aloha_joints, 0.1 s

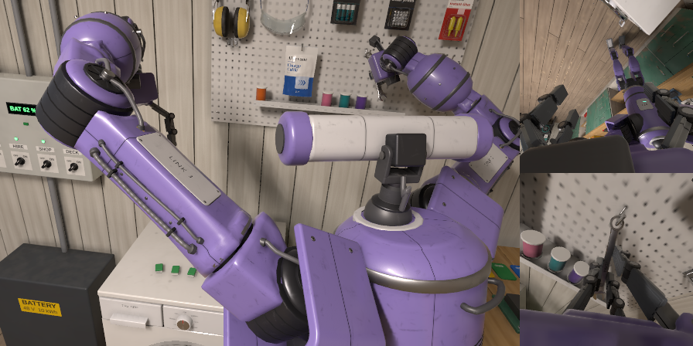R joints 141 115 -95 106 -127 84 30, 481 -613 696, 66 -66 -35, -54 -74 40, 13. L joints 136 60 -107 68 -42 115 -146, 499 197 560, -34 0 -94, 0 -100 0, 128. Torso joints 537. Camera -205 458 845, 69 -59 -41, -63 -78 6
[2.373, 1.050, -1.873, 1.191, -0.741, 2.011, -2.543, 1.00, 2.459, 1.999, -1.663, 1.852, -2.222, 1.458, 0.522, 0.10, 0.537]

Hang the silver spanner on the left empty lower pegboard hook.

[2.372, 1.050, -1.873, 1.191, -0.741, 2.011, -2.544, 1.00, 2.407, 2.041, -1.699, 1.908, -2.370, 1.331, 0.614, 0.00, 0.537]
